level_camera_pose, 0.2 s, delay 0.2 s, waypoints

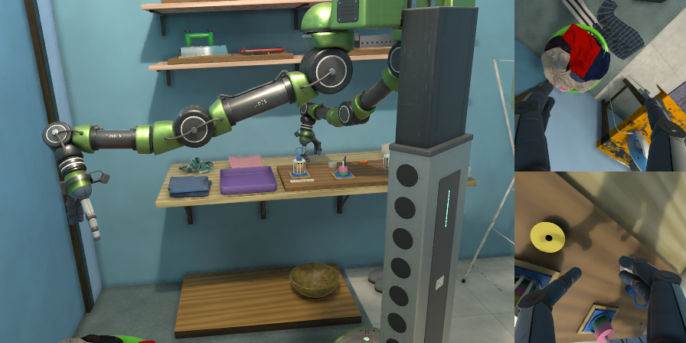R 252 583 2038, 28 93 25, 70 -37 61, 53, tips 0 -36 145, 12 35 147, -12 35 147. L -472 454 1011, 0 100 0, 66 0 -75, 126, tips 0 75 145, 12 -74 147, -12 -74 147. Base. Camera 676, -1 30 95, 100 4 0
R563646760528593525570463561053t500500500i500500500m500500500 L382614503500600500566500425126t500500500i500500500m500500500 B500500500

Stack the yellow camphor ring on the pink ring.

R548647759512599499599488494053i500501500 L382613503500600500566500425126
